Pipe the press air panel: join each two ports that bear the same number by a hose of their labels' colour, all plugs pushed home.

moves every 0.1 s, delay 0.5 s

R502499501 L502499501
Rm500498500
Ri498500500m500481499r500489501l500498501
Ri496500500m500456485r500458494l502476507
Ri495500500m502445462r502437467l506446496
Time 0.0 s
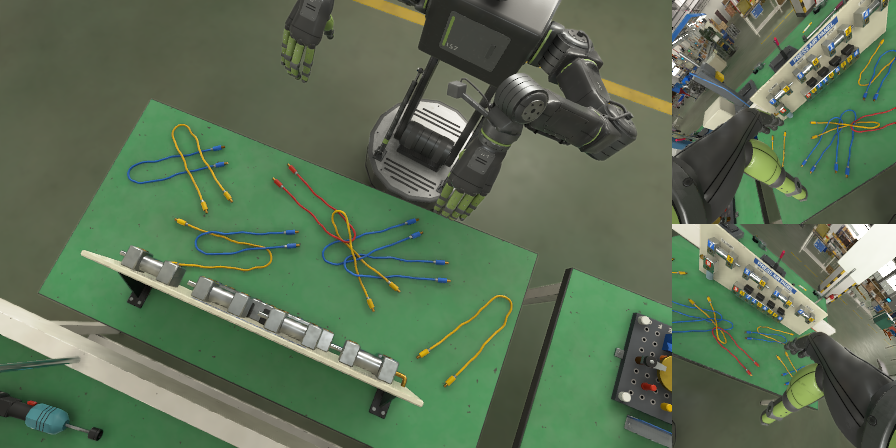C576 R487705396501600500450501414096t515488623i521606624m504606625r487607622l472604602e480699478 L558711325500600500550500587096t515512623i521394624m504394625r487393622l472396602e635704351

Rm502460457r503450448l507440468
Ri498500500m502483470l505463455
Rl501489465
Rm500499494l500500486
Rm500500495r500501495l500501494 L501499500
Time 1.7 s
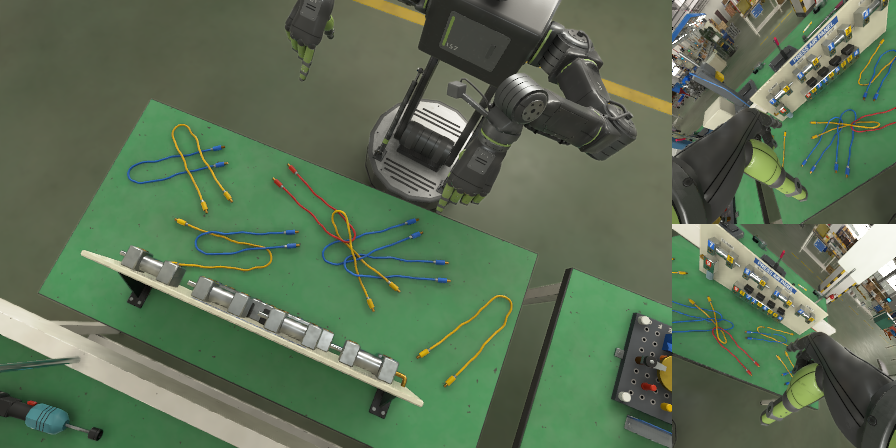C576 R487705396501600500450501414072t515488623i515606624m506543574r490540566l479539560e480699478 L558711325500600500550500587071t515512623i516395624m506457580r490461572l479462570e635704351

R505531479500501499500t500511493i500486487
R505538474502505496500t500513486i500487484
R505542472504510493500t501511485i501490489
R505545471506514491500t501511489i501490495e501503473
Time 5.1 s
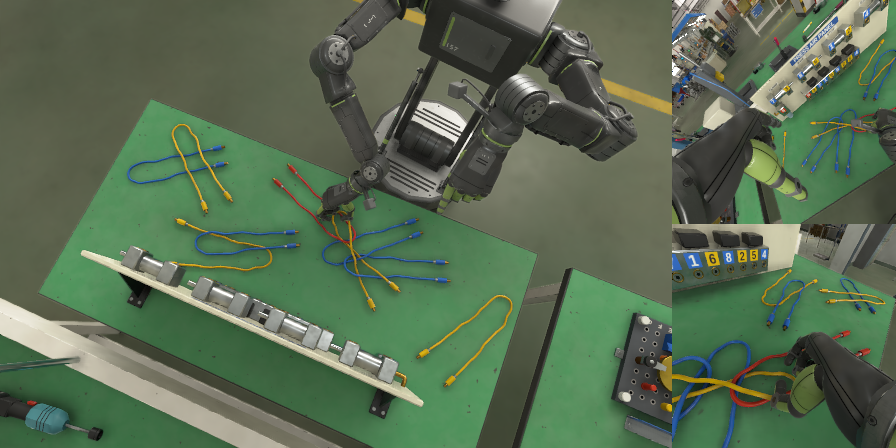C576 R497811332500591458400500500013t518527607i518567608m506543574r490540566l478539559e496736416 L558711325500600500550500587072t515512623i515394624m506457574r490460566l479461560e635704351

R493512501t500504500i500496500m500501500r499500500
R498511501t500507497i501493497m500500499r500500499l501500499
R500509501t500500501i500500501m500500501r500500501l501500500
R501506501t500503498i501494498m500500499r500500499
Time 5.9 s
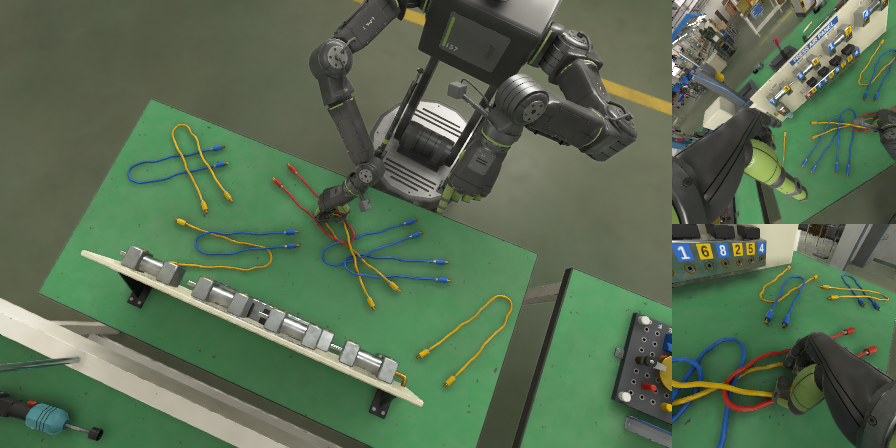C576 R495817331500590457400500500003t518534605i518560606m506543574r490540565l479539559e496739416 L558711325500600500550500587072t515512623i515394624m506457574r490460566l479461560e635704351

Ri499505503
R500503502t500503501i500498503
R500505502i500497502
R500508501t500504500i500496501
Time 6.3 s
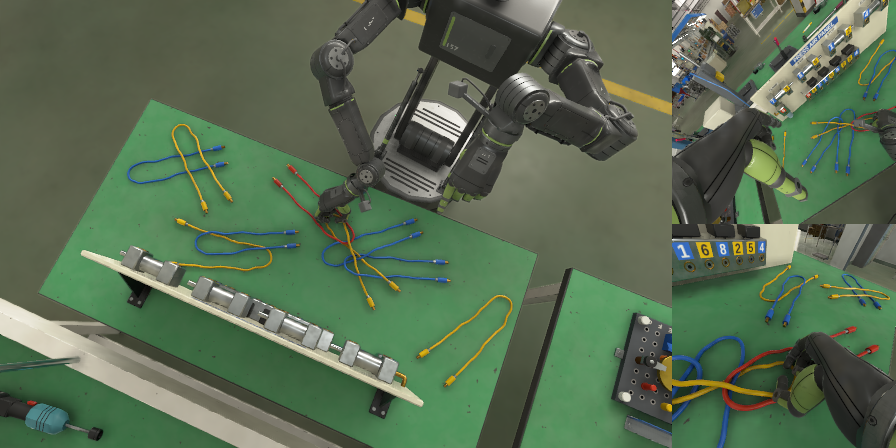C576 R495817331500590457400500500005t518532606i518560606m506543574r490540566l479539560e496740416 L558711325500600500550500587072t515512623i515394624m506457574r490460566l479461560e635704351

R501508501t499504499i500495500
Ri500501501
Rt500508495i501493496m500500498r500500499l500500499
Rt501517489i503485491m500500497r500500497l500500497
R502507502t503523484i505479486m500500497l501500497
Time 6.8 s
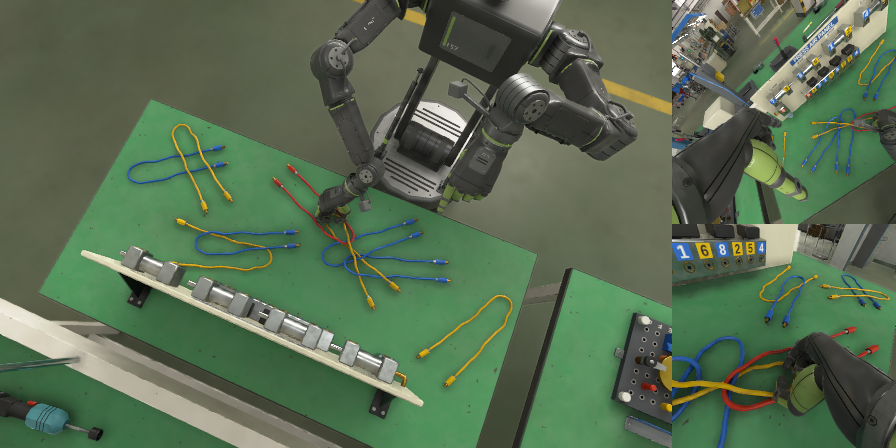C576 R494817331499590457400499501002t518533607i518558607m506543574r490540566l479539560e496740415 L558711325500600500550500587072t515512623i515394624m506457574r490460566l479461560e635704351

R501506502t503520487i504483489m500500497r500500497
Rm500500497r500500497l501501497
Rt502519488i503483489m500500497r500500497
Rt502520487i504483488m500500497r500500497l500500498
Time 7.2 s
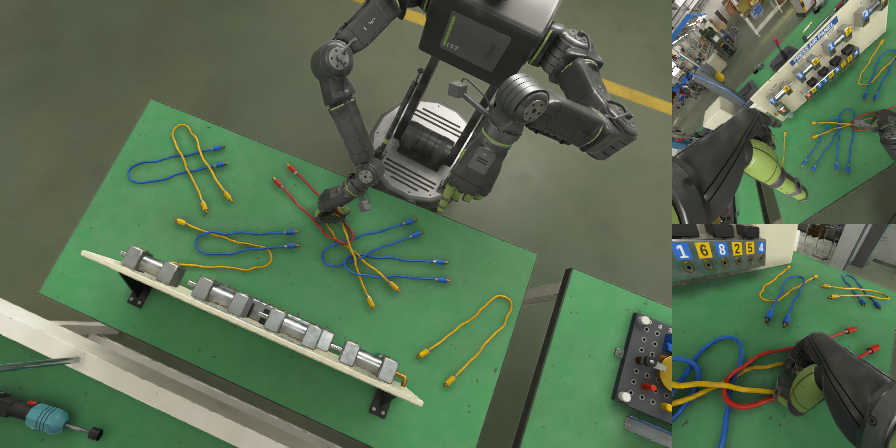C576 R495817331500590457400500501000t519539604i520553604m506543572r490540565l479539558e496740415 L558711325500600500550500587072t515512623i515394624m506457574r490460566l479461560e635704351

Ri504482487m500500497r500500497l500500498
R500505502i504482487
R501500502t501513491i502489492m500500501r500501500l501500500
R501495502500500500500t500500499i500504500m500499504r500500502l500500503
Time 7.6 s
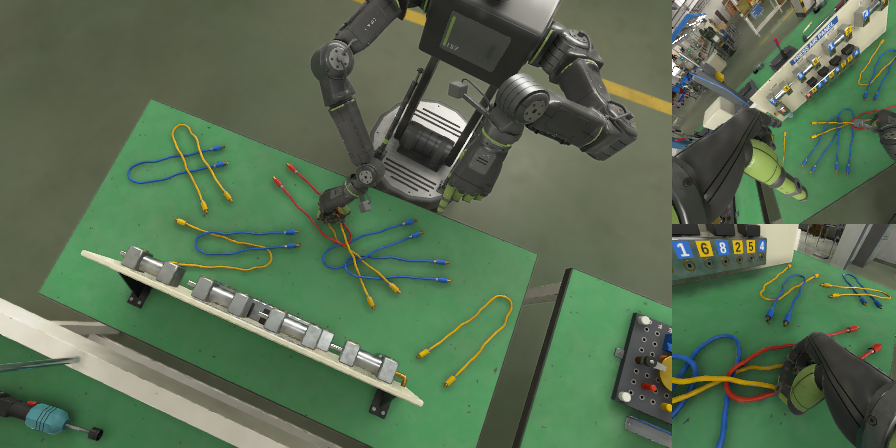C576 R495818331500590457400500501000t519541604i520551605m506544569r490540561l479540555e496740415 L558711325500600500550500587072t515512623i515394624m506457574r490460566l479461560e635704351

R500494501t499489502i498515502m500500507r500500505l500499503
R498494501t499487503i498516503m500500506
R497495502t499486504i498511502m500501504l500500502
R497498501t499494500r500500502l500500502
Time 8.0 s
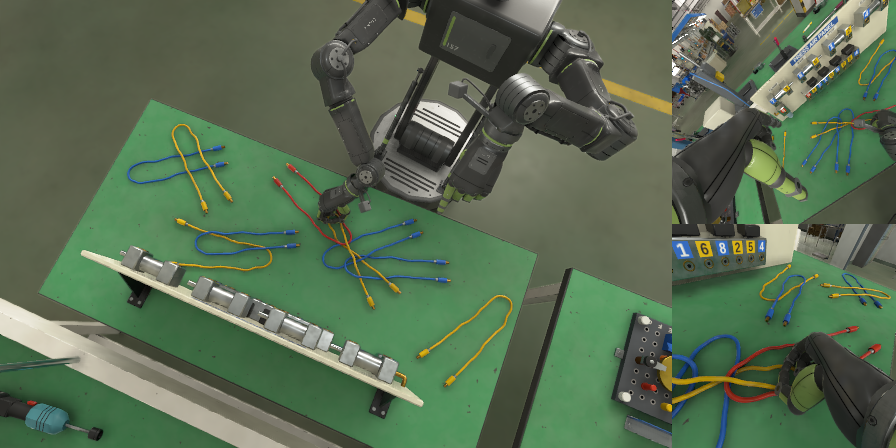C576 R495817331500590457400500501000t519541605i520550606m506544566r491540559l479540553e496740415 L558711325500600500550500587072t515512623i515394624m506457574r490460566l479461560e635704351

R497501501
R497503501t500501499r500500502l500500502
R498504501
R500504501
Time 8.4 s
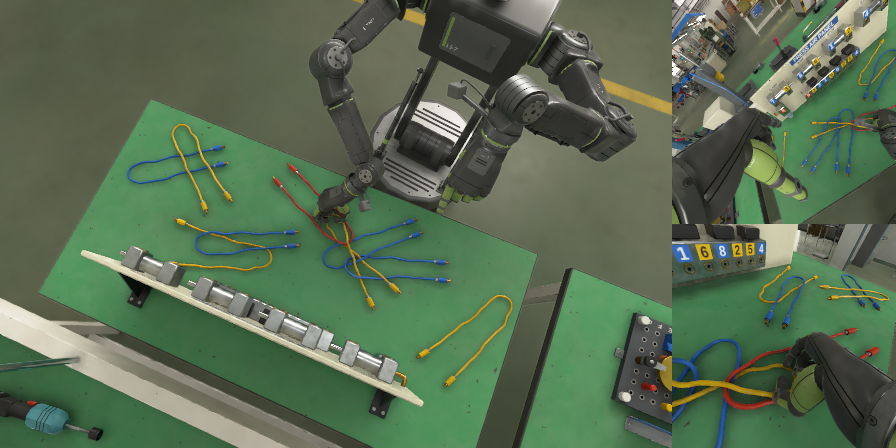C576 R494816331500590457400500501011t518529607i518566608m506543574r491540563l479539556e495739416 L558711325500600500550500587072t515512623i515394624m506457574r490460566l479461560e635704351

hold
R500502501
hold
R500502501
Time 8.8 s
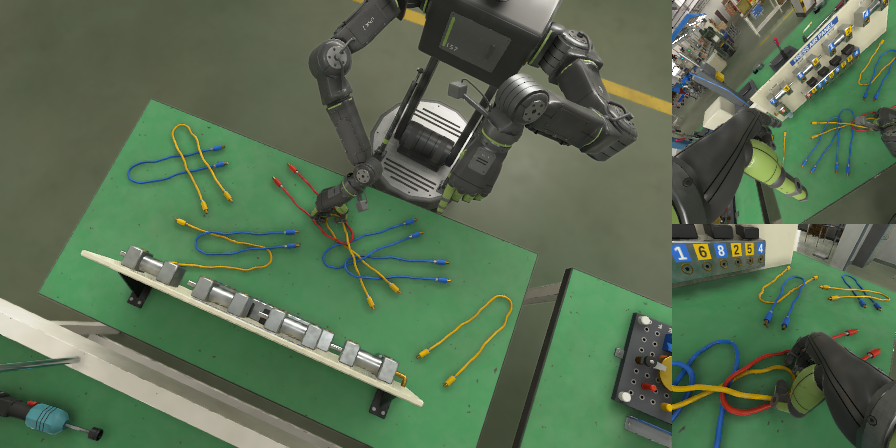C576 R493817331500590457400500501013t517527606i518567608m506544574r491540566l478539559e495740416 L558711325500600500550500587072t515512623i515394624m506457574r490460566l479461560e635704351

R500502501500500499500t500502500i500499500
R499500501500500494500t500506498i501495498m500500499r499501499
R498498502500500488500t500503500i500497500m499500500r499501500
R496497501500500485500t500507498i501493497m500500499r500500499l501500499
R495498501500500486500t501513495i502488494m500500497r500500497l501500497
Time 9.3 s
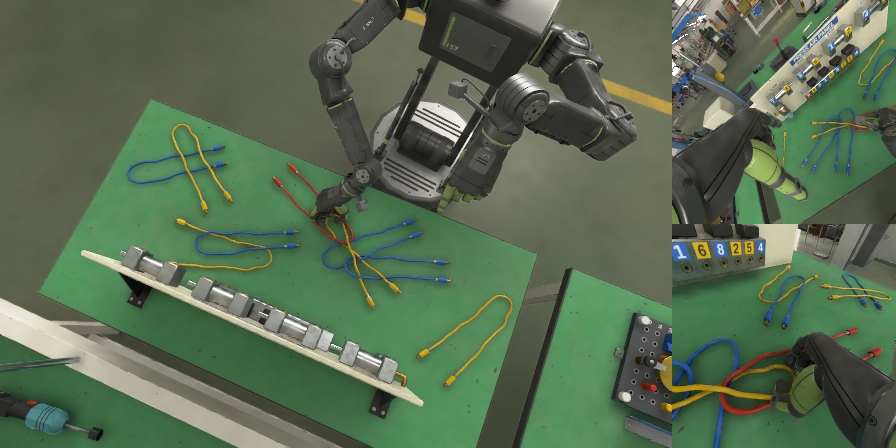C576 R493817331500590457400500501013t518527606i518567608m506544574r491540566l478539559e495740416 L558711325500600500550500587072t515512623i515394624m506457574r490460566l479461560e635704351

R496500501499500492500t501513494i502488494
R498502501t501506498i501494499m500500497r500500497l501500497
R500502501500500500500t500500501i500500502m500500497r500500497l501501498
Rt500499501m500500497l500501498
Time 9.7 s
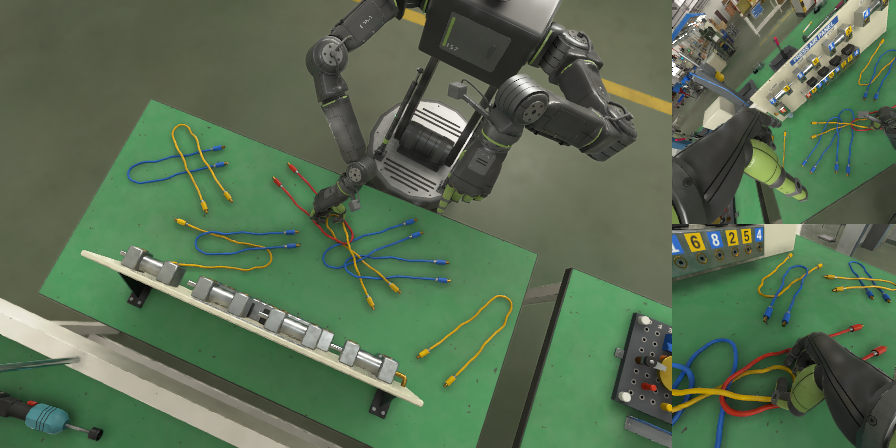C576 R492817331514589457401516501007t518531606i518563607m506544574r490540565l479539559e492740420 L558711325500600500550500587072t515512623i515394624m506457574r490460566l479461560e635704351

Rt500500501m500500497r500500497l500500498
Ri500500502m500500497l500500498
Rm500500497r500501498l500501498
Rt499500501i499501502m500501499l500501500
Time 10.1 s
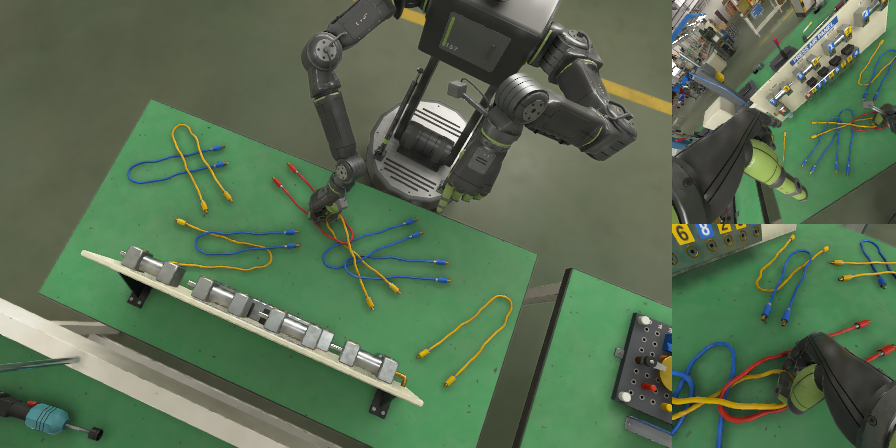C576 R491817332520588456403522501000t518538604i519555605m506544569r490540561l479540555e490741421 L558710325500600500550500587072t515512623i515394624m506457574r490460566l479461560e635704351

Rm500500501r500502501
R502498502500504501500t499499501i499503501m500500503r500500501l501500502
R502495504501509503500t500495501i499506502m500499505r500500502l501498503
R502493505502514505500t500492502i499509501m500500504r500499507l501498504
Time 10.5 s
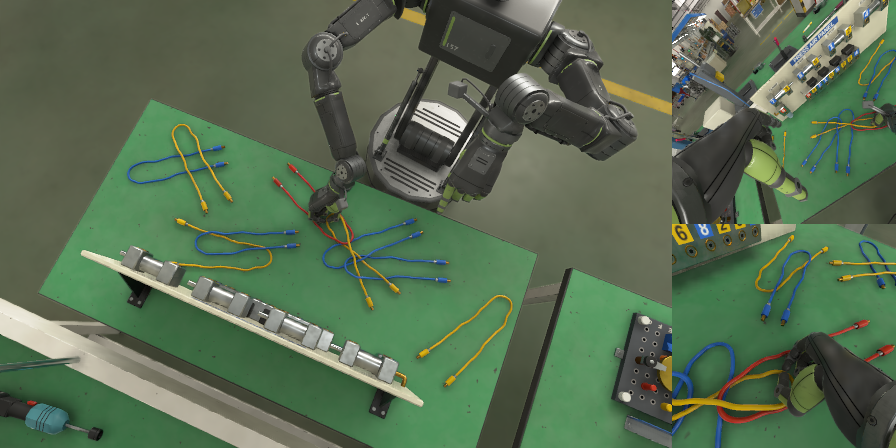C576 R491817332520588456402522501000t518538605i519555606m506544566r490540558l479540553e490741421 L558711325500600500550500587072t515512623i515394624m506457574r490460566l479461560e635704351

R502493505502518507500t500493501e519495482
R502495504503520507500t500496500m500500502l500500502e523500479
R502497503503520507500m500500504l500500502e525504479
R502502504503519507500
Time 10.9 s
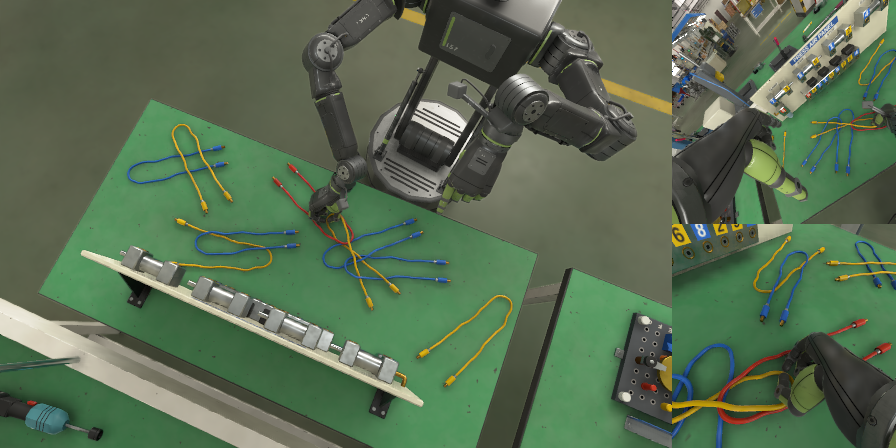C576 R491816332515589456402520507000t518536606i518558607m506544568r490541560l479540554e491740420 L558711325500600500550500587072t515512623i515394624m506457574r490460566l479461560e635704351

R501503504502518507500
R501505504502516506500l500500501
R501506503502512504500
R500506502501506502500
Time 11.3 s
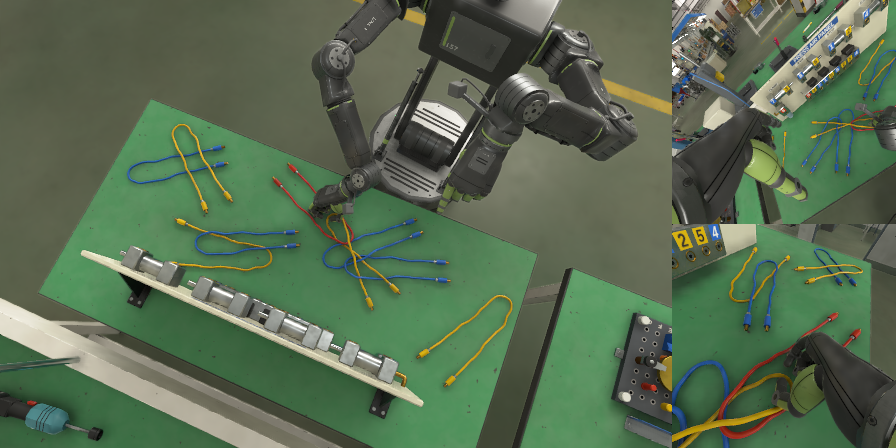C576 R491815334494591458407510535009t518530606i518564607m506543572r490540566l479539558e500740413 L558711325500600500550500587072t515512623i515394624m506457574r490460566l479461560e636704351

R500505502500502501500
hold
hold
hold
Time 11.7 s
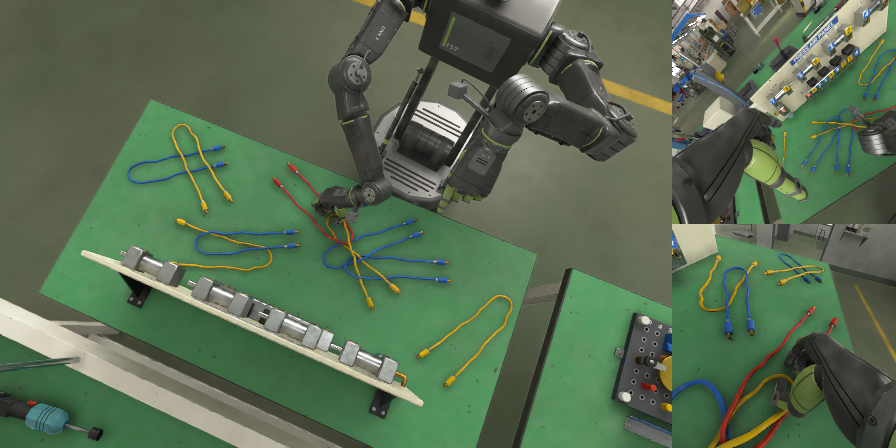C576 R491817335477591465417501556009t518530606i518564608m506544574r490540566l479539559e510745406 L558711325500600500550500587072t515512623i515394624m506457574r490460566l479461560e635704351

R501504500t499505500i500495500
R502503498
R502503498
R502503498i501495500
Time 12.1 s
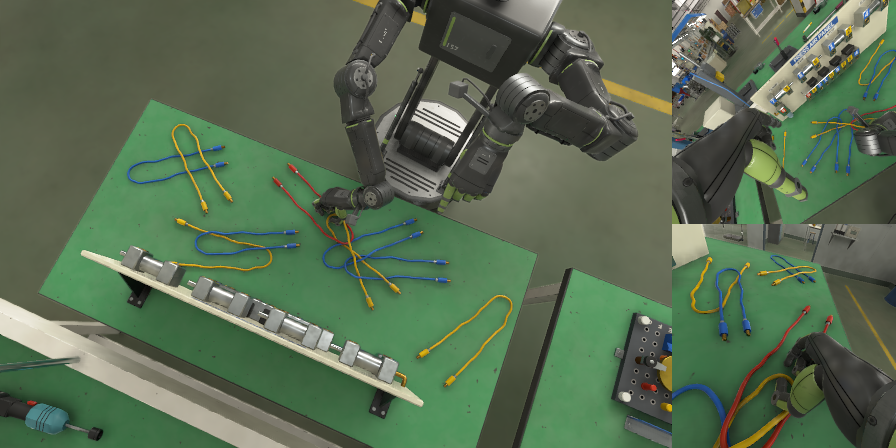C576 R491818335475591466418499558010t518529606i518564607m506544574r490540566l479539560e511746406 L559711325500600500550500587072t515512623i515394624m506457574r490460566l479461560e635704351

hold
R501504499t500501501i500495501
Rt500502501i500495500
Rt500502501i500495500
Rt500503500i501495499
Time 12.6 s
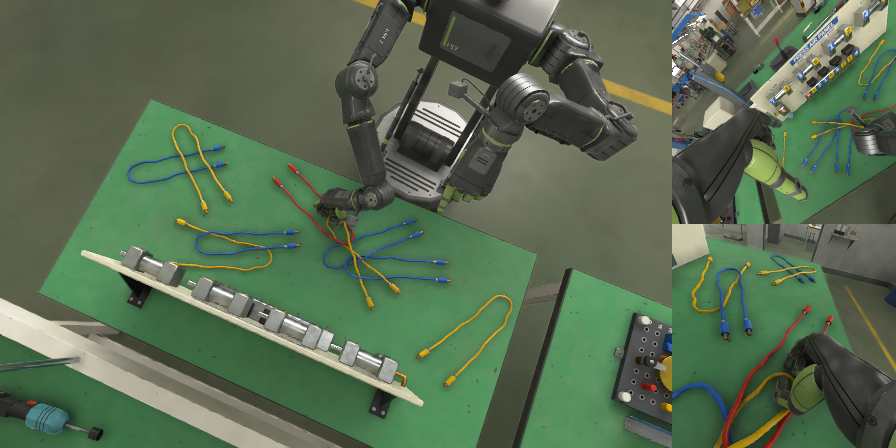C576 R491817335475591466418499558003t517534606i518560608m506544574r490541567l479539560e512746405 L558711325500600500550500587072t515512623i515394624m506457574r490460566l479461560e635704351

Rt500503500i501495499
Rt500504500i500499500
Rt501504498i501495497
R501503500t502514492i503486491m500500497r500500497l500500498
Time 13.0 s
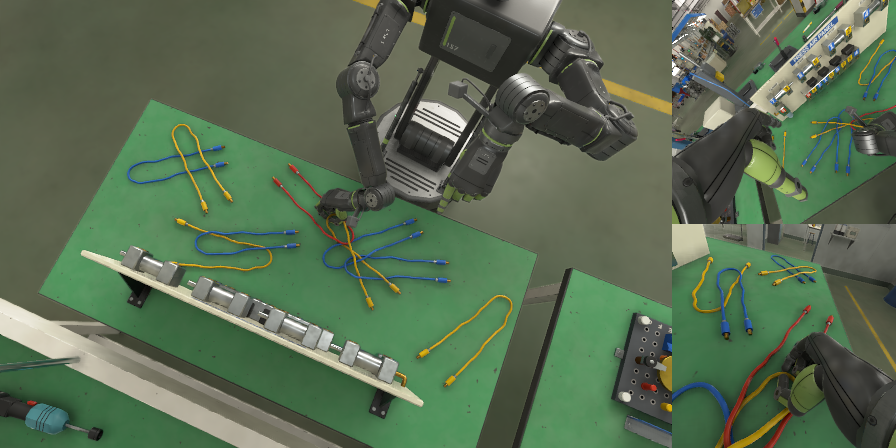C576 R491817334475591466418499558000t517536606i519554608m506544574r490541567l479539560e512746405 L558711325500600500550500587072t515512623i515394624m506457574r490460566l479461560e635704351

R501497501t503522485i505479483l501500497
R500488503500500500500t503524483i505477481m500500497r500500497
R497477507m500500497r500500497l501501497
R494469511t503520486i505481485m500500497r500500497
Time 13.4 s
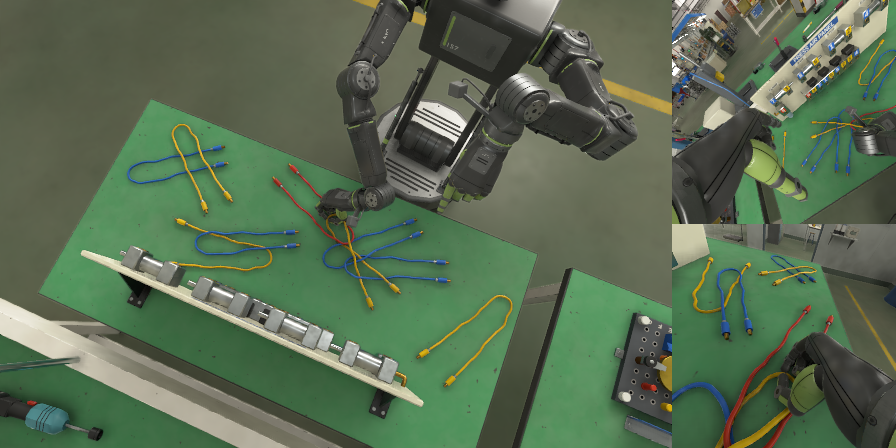C576 R491817334475591466418499558000t518537606i519554608m506544574r490541566l479539560e512746405 L558711325500600500550500587072t515512623i515394624m506457574r490460566l479461560e635704351

R491466516499500500500t502516490i504484489m500500497r500500497l500500498
R489466520498500501500t501512493i502488492m500500497r500500497l500500498
R488466521496500502500t502513493i503487492m500500497l500500498
R489466519495501502500m500500497r500501497l500501498
